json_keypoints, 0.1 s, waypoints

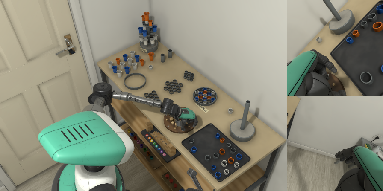R 454 -229 262, 0 0 -100, 100 0 0, 96, tips 15 -12 123, 21 106 124, 4 106 125, -13 107 122, -28 104 102. L 525 319 63, 3 -1 -100, -99 -10 -3, 26, tips 15 -19 124, 15 -75 126, 7 -44 74, -10 -40 66, -22 -40 59. Base. Camera 154 -680 1395, 11 69 -71, 97 -23 -8
{"right": {"points": [454.4, -228.7, 382.0, 396.3, -228.7, 262.1, 512.3, -228.8, 262.0], "thumb": [14.9, -12.0, 123.1], "index": [21.1, 105.6, 124.2], "middle": [3.9, 106.3, 125.3], "ring": [-12.5, 106.7, 121.6], "little": [-28.2, 104.3, 102.2]}, "left": {"points": [521.0, 319.6, 183.0, 502.3, 316.4, 62.3, 547.8, 321.1, 63.9], "thumb": [15.0, -18.6, 124.5], "index": [15.1, -74.9, 125.6], "middle": [6.6, -43.7, 74.2], "ring": [-10.2, -40.4, 66.0], "little": [-21.5, -39.9, 58.6]}, "base": [0.0, 0.0, 0.000]}

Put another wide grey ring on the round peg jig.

{"right": {"points": [454.2, -228.7, 382.5, 396.1, -228.7, 262.5, 512.1, -228.7, 262.5]}, "left": {"points": [515.6, 269.2, 170.4, 496.7, 266.6, 49.8, 542.5, 271.1, 51.3], "thumb": [15.2, -18.5, 124.5], "index": [15.1, -76.1, 125.6], "middle": [6.6, -43.8, 73.6], "ring": [-10.3, -40.4, 65.3], "little": [-20.7, -38.9, 59.3]}, "base": [0.6, 0.2, 0.000]}
